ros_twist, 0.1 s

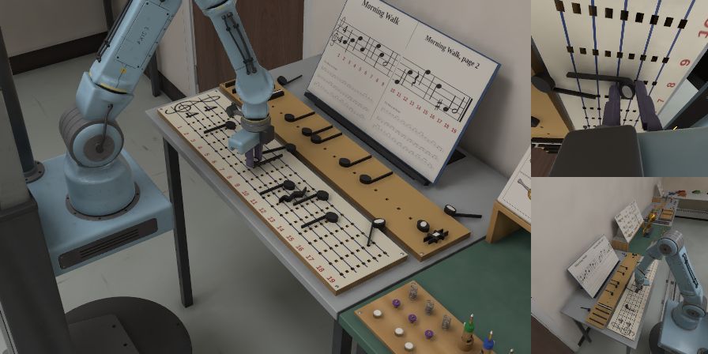R 413 -94 26, 0 -1 -100, -94 -33 1, 20. Base. Camera -312 -1283 1038, 42 67 -61, 84 -54 -1

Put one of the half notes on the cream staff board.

twist: {linear: {x: -0.006, y: 0.007, z: -0.019}, angular: {x: 0.00, y: 0.00, z: 0.00}}
gripper: {position: 0.014}
cmd_vel: {linear: {x: 0.000, y: 0.000}, angular: {z: 0.00}}
